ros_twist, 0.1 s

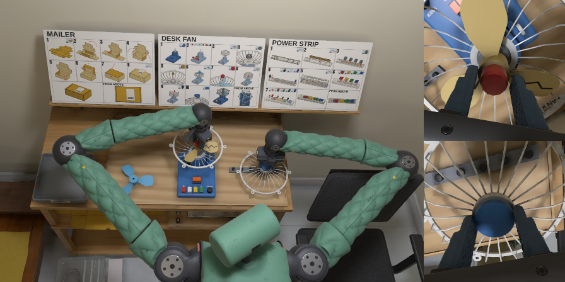R 531 -150 148, 0 0 -100, -2 -100 0, 43. L 600 150 209, 0 0 -100, 79 61 0, 38. Camera -361 220 1762, 53 -7 -85, -2 -100 7

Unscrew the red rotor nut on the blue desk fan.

right_twist: {linear: {x: 0.000, y: 0.000, z: 0.000}, angular: {x: 0.00, y: 0.00, z: 0.00}}
right_gripper: {position: 0.033}
left_twist: {linear: {x: 0.000, y: 0.000, z: 0.000}, angular: {x: 0.01, y: 0.00, z: -0.04}}
left_gripper: {position: 0.000}
